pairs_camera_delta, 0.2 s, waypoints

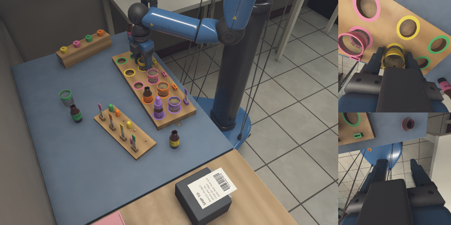R -86 -437 1197, 0 64 77, -49 -67 55, 75. L -106 -201 1128, 0 64 77, -70 -55 46, 57. Base. Camera 792, 0 -63 -77

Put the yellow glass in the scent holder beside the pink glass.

R: position x=+0 y=+0 z=+0 | L: position x=+0 y=+0 z=+0 grip=+5 | base forward=+0 left=+0 turn_left=+0.0
